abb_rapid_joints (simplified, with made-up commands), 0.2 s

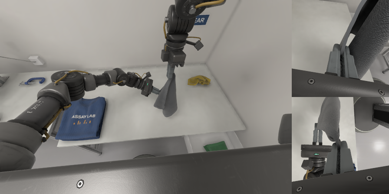R joints 124 19 -114 107 -69 34 81, 471 -144 1234, -12 0 -99, -99 -9 12, 3. L joints 72 7 -104 64 -19 35 56, 534 -136 1017, -22 -87 -44, -97 25 0, 4. Torso joints 888. Base. Head -5 55. Camera 122 -6 1573, 57 -5 -82, -9 -100 0
T_ROB_R: MoveAbsJ [124.3,18.6,-114.2,106.8,-69.0,34.4,81.0], v10, fine, tool0;
T_ROB_R: g_MoveTo 2.8;
T_ROB_L: MoveAbsJ [72.0,6.5,-103.7,64.3,-19.2,34.5,55.7], v10, fine, tool0;
T_ROB_L: g_MoveTo 4.0;
Set_torso [888.1];
Set_base [0.0,0.0,0.0];
Set_head [-4.9,55.1];

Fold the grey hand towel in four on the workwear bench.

T_ROB_R: MoveAbsJ [124.3,18.6,-114.2,106.8,-69.0,34.4,81.2], v10, fine, tool0;
T_ROB_R: g_MoveTo 0.6;
T_ROB_L: g_MoveTo 6.3;
Set_head [-4.8,55.0];
